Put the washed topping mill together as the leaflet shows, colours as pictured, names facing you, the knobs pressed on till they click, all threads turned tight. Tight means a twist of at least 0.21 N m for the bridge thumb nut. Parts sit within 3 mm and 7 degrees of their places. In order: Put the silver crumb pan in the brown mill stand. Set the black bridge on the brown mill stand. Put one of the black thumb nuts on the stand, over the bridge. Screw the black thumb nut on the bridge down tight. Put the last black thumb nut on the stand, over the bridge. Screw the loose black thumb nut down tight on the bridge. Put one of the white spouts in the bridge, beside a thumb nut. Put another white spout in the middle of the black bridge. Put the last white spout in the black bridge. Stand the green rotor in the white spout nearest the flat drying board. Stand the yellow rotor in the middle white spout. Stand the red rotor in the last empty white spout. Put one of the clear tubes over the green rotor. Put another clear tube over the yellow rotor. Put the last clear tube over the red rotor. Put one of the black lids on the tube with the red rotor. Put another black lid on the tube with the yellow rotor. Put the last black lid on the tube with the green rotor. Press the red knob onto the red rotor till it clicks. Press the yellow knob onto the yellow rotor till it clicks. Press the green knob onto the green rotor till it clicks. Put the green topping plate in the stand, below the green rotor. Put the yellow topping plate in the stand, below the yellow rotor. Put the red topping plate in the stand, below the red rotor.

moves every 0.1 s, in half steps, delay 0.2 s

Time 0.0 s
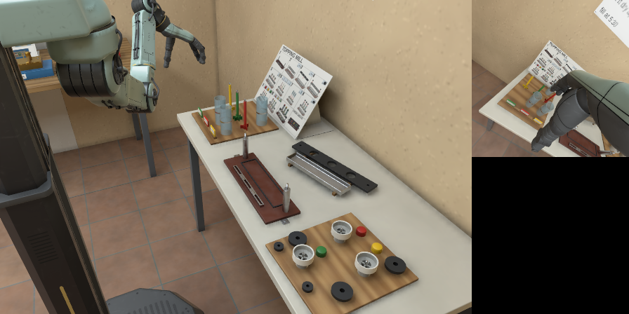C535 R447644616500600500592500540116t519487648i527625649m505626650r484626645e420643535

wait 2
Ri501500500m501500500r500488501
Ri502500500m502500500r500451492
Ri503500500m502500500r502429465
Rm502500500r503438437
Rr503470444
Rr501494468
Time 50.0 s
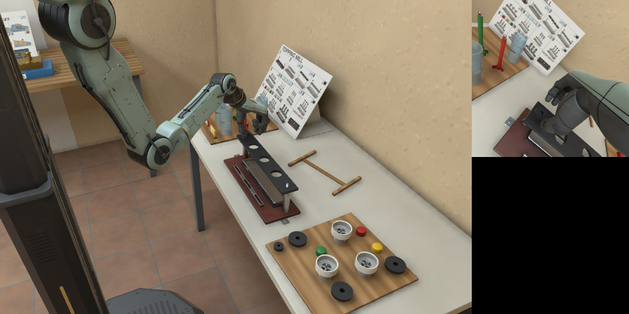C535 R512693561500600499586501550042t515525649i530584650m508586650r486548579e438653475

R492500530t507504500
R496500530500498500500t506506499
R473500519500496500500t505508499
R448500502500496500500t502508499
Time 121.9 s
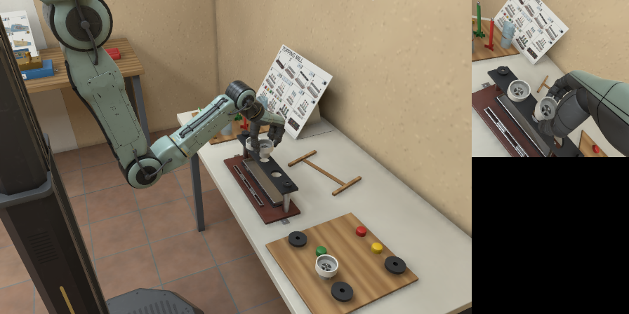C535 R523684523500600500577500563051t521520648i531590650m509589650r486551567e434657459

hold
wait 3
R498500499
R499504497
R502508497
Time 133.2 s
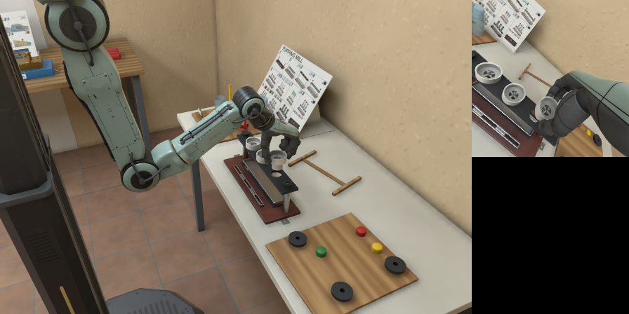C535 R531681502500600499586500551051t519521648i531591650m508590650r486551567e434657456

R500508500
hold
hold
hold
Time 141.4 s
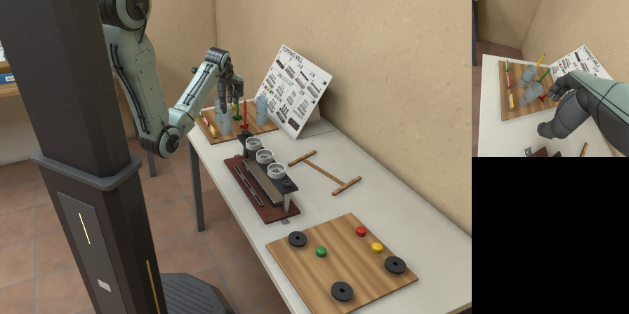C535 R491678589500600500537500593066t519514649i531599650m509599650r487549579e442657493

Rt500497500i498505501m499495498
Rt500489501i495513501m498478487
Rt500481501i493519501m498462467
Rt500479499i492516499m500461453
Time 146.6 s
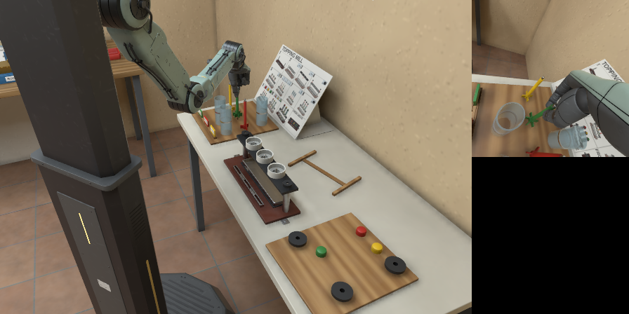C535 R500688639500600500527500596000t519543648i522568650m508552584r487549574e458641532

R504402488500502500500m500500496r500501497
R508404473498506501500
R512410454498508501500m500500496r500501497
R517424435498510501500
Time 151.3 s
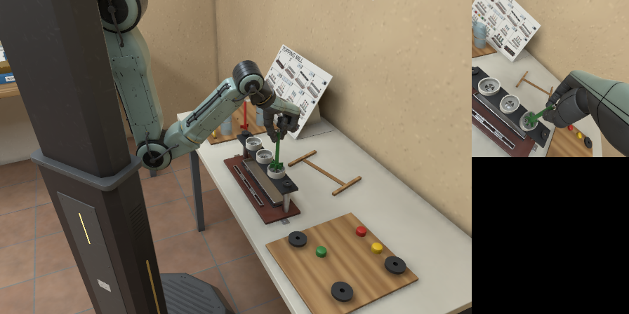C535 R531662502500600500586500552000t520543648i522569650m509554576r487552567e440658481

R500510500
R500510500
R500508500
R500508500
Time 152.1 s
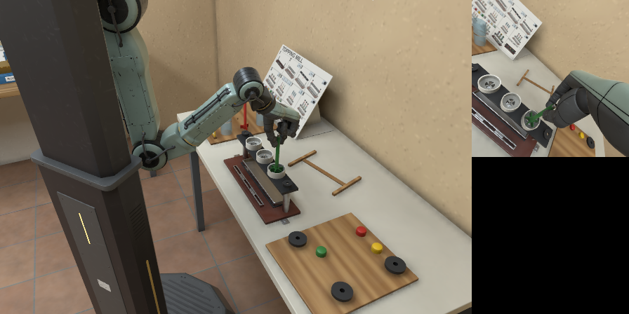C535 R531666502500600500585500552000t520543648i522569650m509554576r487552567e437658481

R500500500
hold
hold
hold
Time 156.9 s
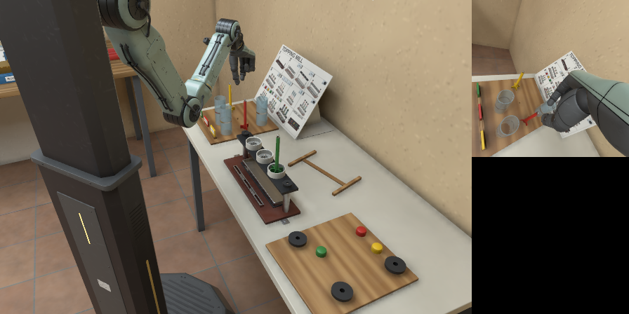C535 R502663617500600499546501589012t519535649i520577650m508552589r487548579e456646522

R477512602504486498500
R476518600503486501500
R477526598503488501500
R482538583504490498500
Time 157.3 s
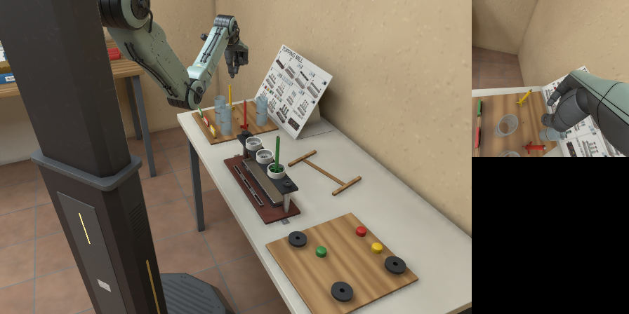C535 R497665639500600499536501593012t519535649i520577650m508552589r487548579e458638536

R487550557504492498500
R493552531
R500544511504498500500
R503532501
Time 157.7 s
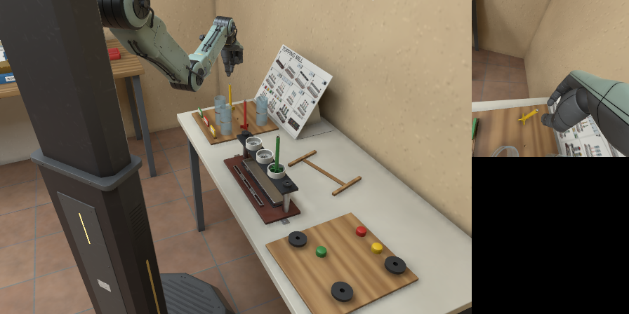C535 R492673657500600498528502596012t519535649i520577650m508552589r487548579e458629548

R504516498502500499500
R502504499
hold
hold
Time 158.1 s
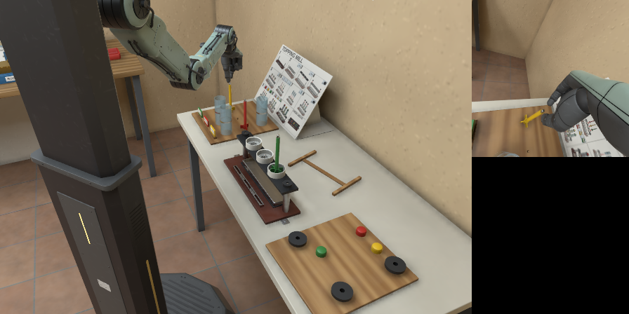C535 R492680659500600500527500596012t519535649i520577650m508552589r487548579e458629548

hold
hold
hold
R499518503
R498538505
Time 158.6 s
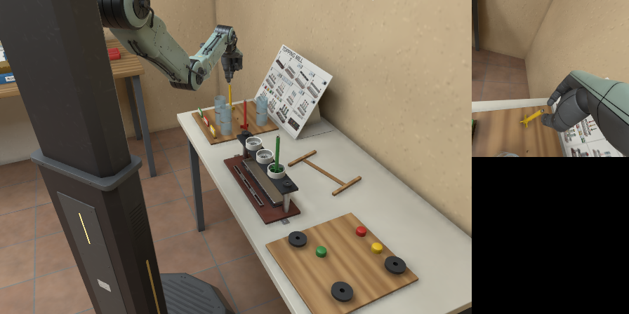C535 R492680659500600500528500596012t519535649i520577650m508552589r487548579e458629548

R499550507
R500548504t500502500i500497500
R498542501t500505500i501494500
R500530500i501494500
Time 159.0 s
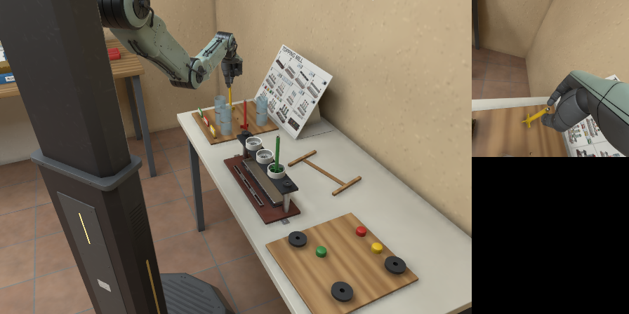C535 R492688660500600500527500596012t519535649i520577650m508552589r487548579e458628549

R500516500t500504500i501493500
Rt500504500i501494500
Rt500504500i501494500
Rt500501500i500496500
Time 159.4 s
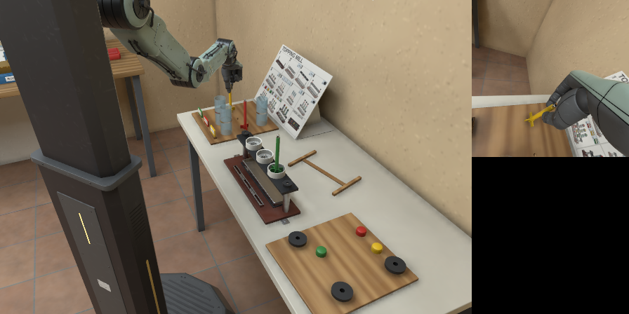C535 R492694660500600500527500596003t520540649i522570651m508552589r487548579e459627549

Rt500504499i500494498
Rt501509497i502490496m500500497r500500497
R500496500t501513496i502487495m500500496r500500496
R500478500
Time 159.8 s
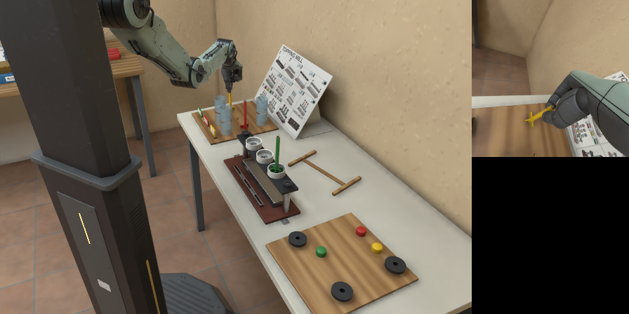C535 R492694660500600500528500596001t519540649i522567651m508552589r487548579e459627549

R500456500t501513496i502487495m500500496r500500497
R500436496m500500496r500500497
R503422490t502513496m500500496r500500497
R506412478498502501500m500500496r500501497
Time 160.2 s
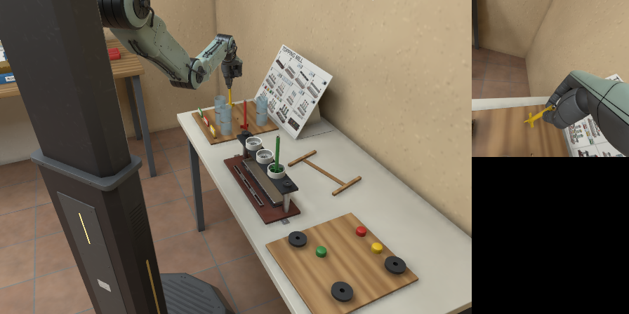C535 R492687660500600500528500596000t519541648i522567650m508553584r487548575e458628549

R511408463498504501500m500500496r500501497
R513416443498506501500
R517428426498508501500m500500497r500501497
R522440416498508501500
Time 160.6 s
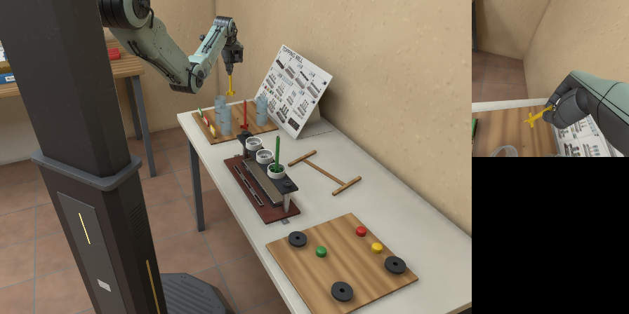C535 R493670655500600501529499596000t519542648i522567650m508553580r487549571e458631546

R523452408498508501500m500501498r500501498
R525464403498508501500
R526472399496508502500r500502499
R525480397496510502500
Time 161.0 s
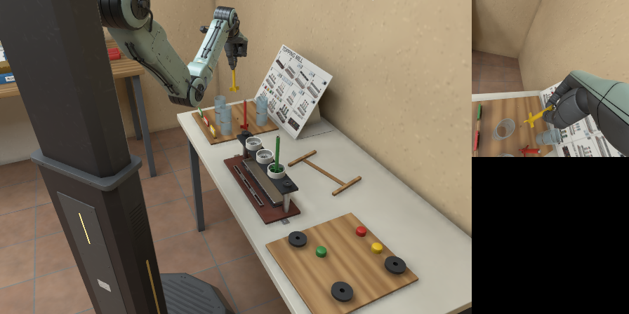C535 R497657637501600501535498594000t519542648i522567650m508553577r487550568e459638536

R525484397496510502500
R525488397496510502500
R527490396498510501500
R527492396498510501500
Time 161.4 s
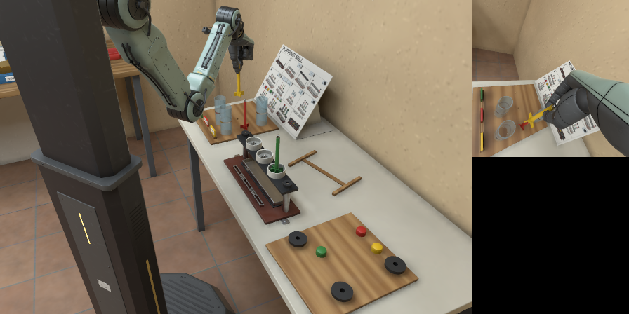C535 R503651612500600501542499591000t519542648i522567650m508554576r487552567e459645524

R525492397496510502500
R525492397496510502500
R527492396498510501500
R527492396498510501500
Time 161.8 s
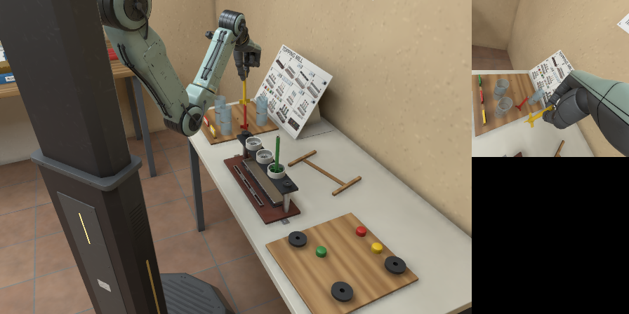C535 R508649590500600501549499587000t519542648i522567650m508554576r487552567e458650512

R526492394496508502500
R526492394496510502500
R527492396498510501500
R525492397497510499500
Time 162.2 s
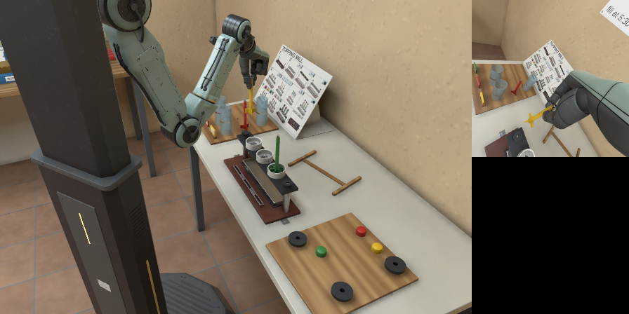C535 R514647567500600501555499584000t519542648i522567650m508554576r487552567e457653502

R524494395497510499500
R526496394498510501500
R527502396496510502500
R526516401498510501500
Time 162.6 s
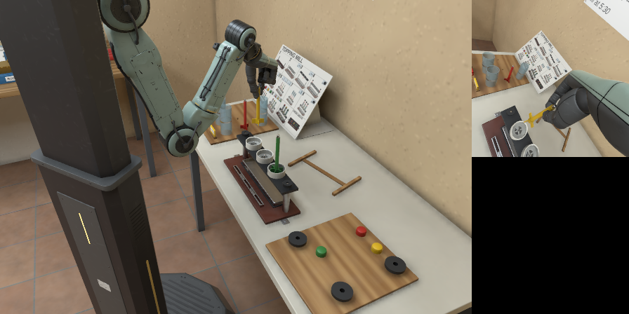C535 R519645544501600501561499579000t519542648i522567650m508554576r487552567e456655493

R524532410498508501500
R516550437498506501500
R508560467
R502552488
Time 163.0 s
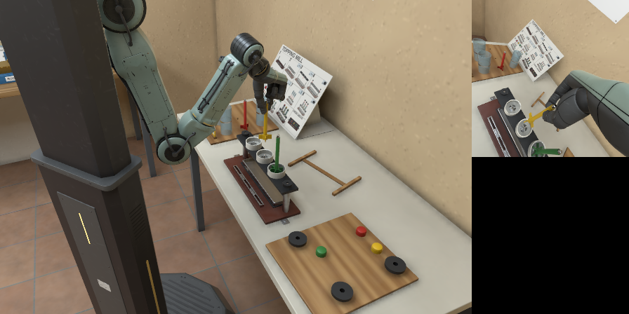C535 R524650524500600501566499575000t519542648i522567650m508554576r487552567e452656485

R501538497
R500520500
Rt503513496i502487496
hold
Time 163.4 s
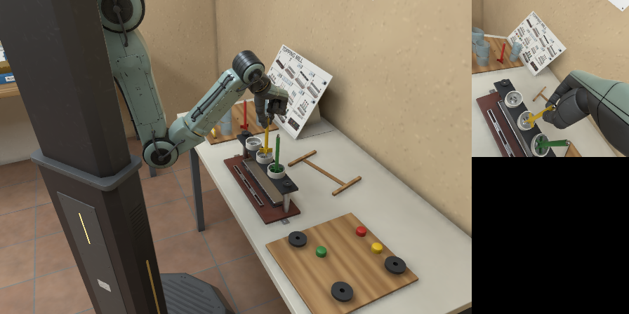C535 R524660521500600500566500575000t519542648i522567650m508554576r487552567e444657483

R500500500
hold
hold
hold
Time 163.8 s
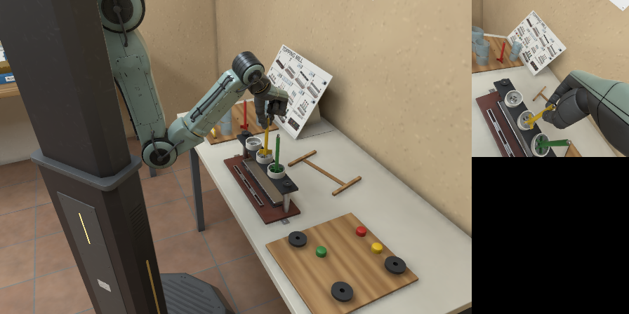C535 R524660521500600500566500575000t520542648i522567651m508554576r487552567e443657483

R498500501
R497502503503500497500
R493504505505500496500
R493502503505500496500
R494504502505500496500
R497508503
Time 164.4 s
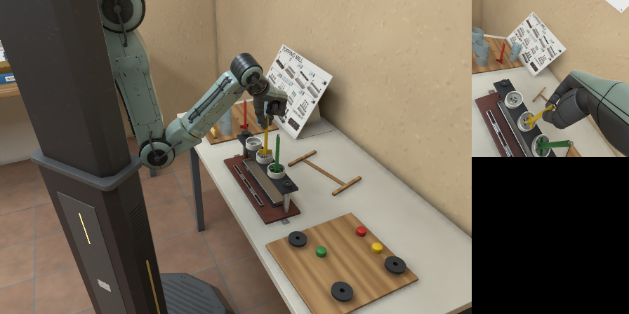C535 R524661522501600502566498575000t520542648i522567651m508554576r487552567e440658482

R501510502
R500510500
R500512500
R500512500
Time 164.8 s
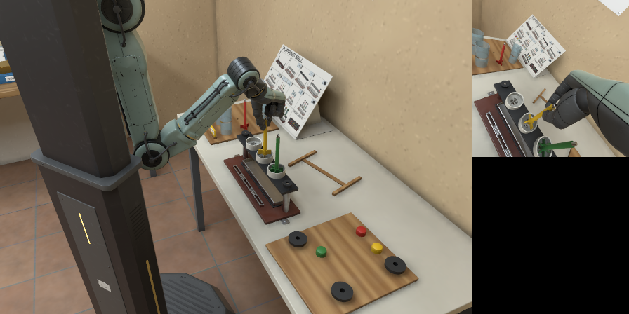C535 R523662523503600504566495575000t520542648i522567651m508554576r487552567e437658481

R500510500
R500510500
R500510500
R500510500
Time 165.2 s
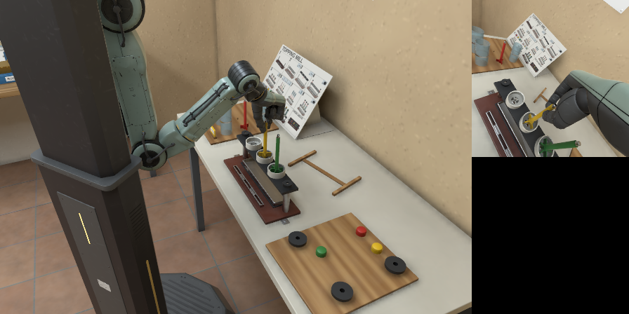C535 R523665523503600504566495575000t520542648i522567651m508554576r487552567e436658481

R500508500
hold
R500500500
hold
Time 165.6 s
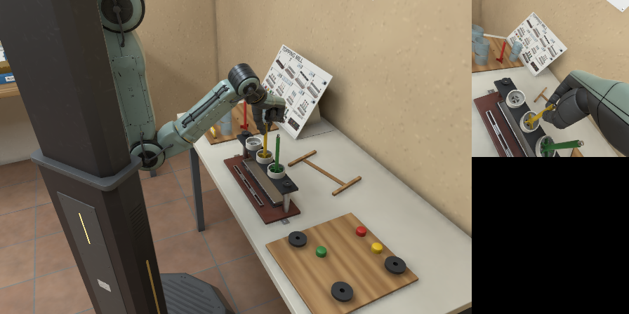C535 R523666523503600504566495575000t520542648i522567651m508554576r487552567e434658481

hold
hold
hold
hold
Rt501507498i501492497
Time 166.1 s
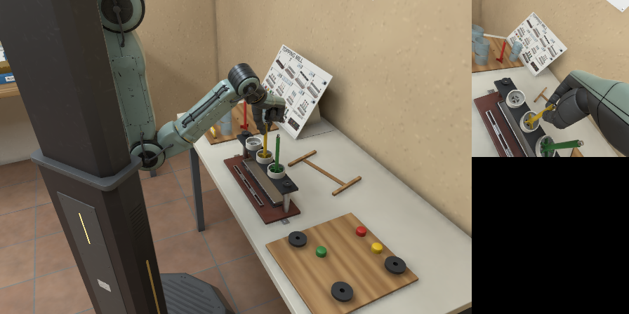C535 R523666522503600504566495575000t520542648i522567651m508554576r487552567e434658481

Rt500501500i500499500
Rt500499500i500501500
hold
Rt500499500i500501500
Rt500499500
Rt501497500i500503500
Ri500503499
Rt500498500m500500501r500500501
Rt499500500i499503500m500501504r500498505
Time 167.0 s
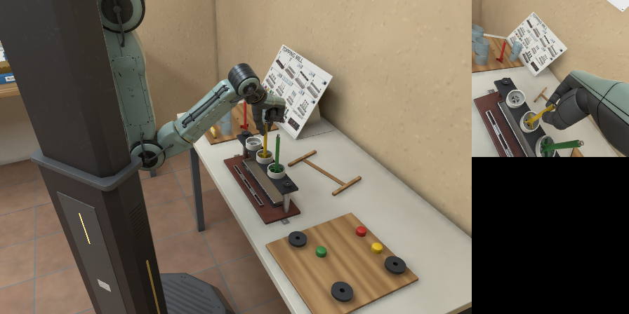C535 R523666523503600504566495575003t520540648i522569651m508554576r487552567e434658481

Rt499501500m500499505r500499506
Rt500502500m500499509r500499506
Rm500499506r500499506
Rt500501500m500501505r500498505
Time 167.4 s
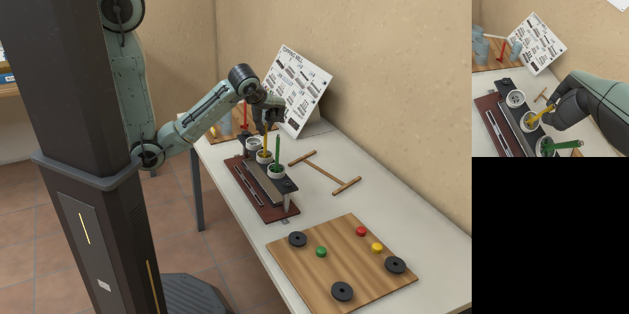C535 R523667523503600504566495575007t519538648i521573651m508554579r487551571e434658481

Ri500499499m500500503r500498505
R500498500
R500488500m499500502e500488500
R500472500m499500502e500470500
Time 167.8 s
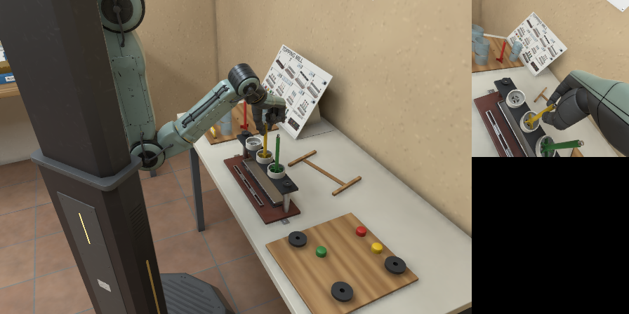C535 R523667523503600504566495575006t520539648i521574650m508553586r487549578e434658481

R500456500e503460501
R498448501e507458501
R498450501e507460501
R500458500e503460501
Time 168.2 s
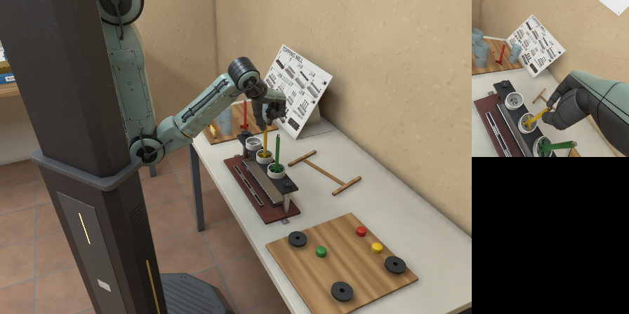C535 R523661523503600504566495575005t520539649i521573650m508553589r487548580e435653481

R500462500e500460500
R500462500e500460500
R500462500e500460500
R500464500e497460499
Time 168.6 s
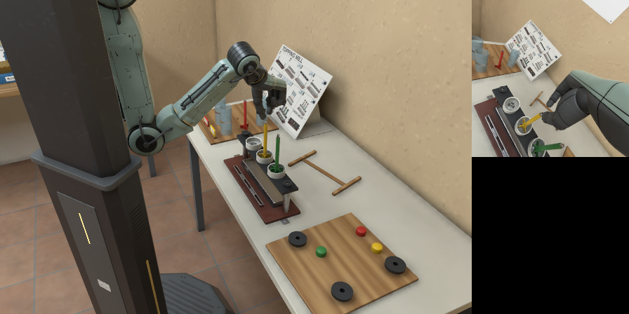C535 R523651523503600504566495575005t520539649i521573650m507553589r487548580e436644481

R500474500e493460499
R500488500e493474499
hold
hold
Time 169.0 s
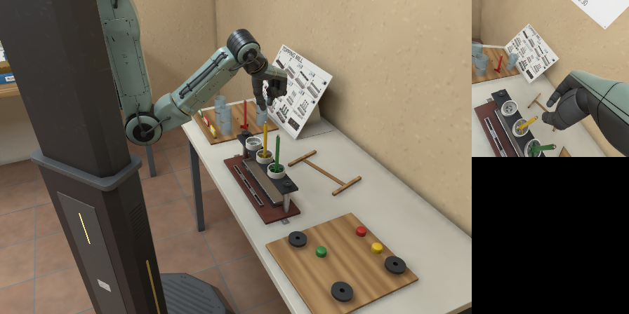C535 R523643523503600504566495575005t520539649i521573650m507553589r487548580e435635481

hold
hold
R496504521t500498500i500503500
R492508544500496500500t500496500i499505500
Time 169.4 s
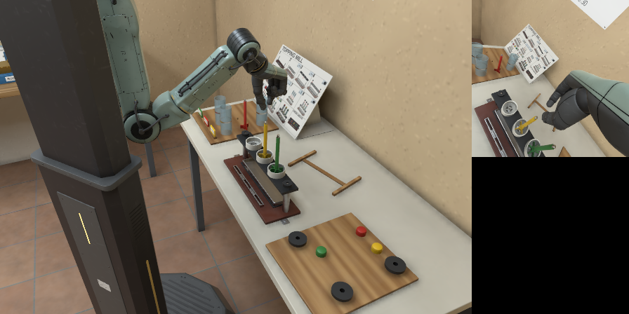C535 R523643523503600504566495575005t520539649i521573650m507553589r487548580e434634481

R490514565498494501500t500496500
R488518583498492501500
R487520594500492500500
R484522599501492502500
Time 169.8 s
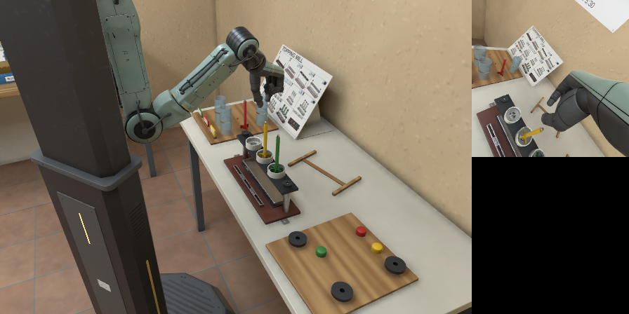C535 R522645531503600503565496576010t519536649i521576650m507553589r487548580e435634481

R483522602501490502500
R486522603500490500500
R484522604500490500500
R484522604502490499500
